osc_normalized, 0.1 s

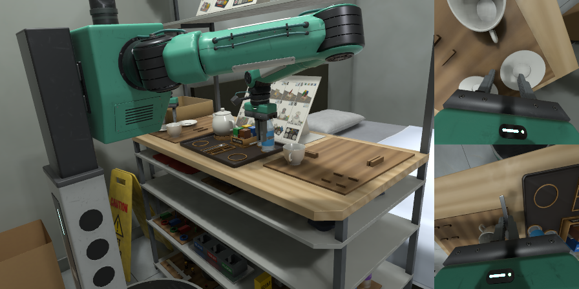R 441 -216 108, 0 0 -100, 5 100 0, 8. L 489 496 61, -1 0 -100, -67 74 1, 52. Base. Camera -306 -942 427, 58 76 -30, 78 -63 -8

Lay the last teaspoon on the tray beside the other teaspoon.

[-0.008, 0.149, -0.016, 0.000, 0.000, 0.000, 1.00, 0.000, 0.000, 0.000, 0.000, 0.000, 0.000, 0.06, 0.000, 0.000, 0.000]
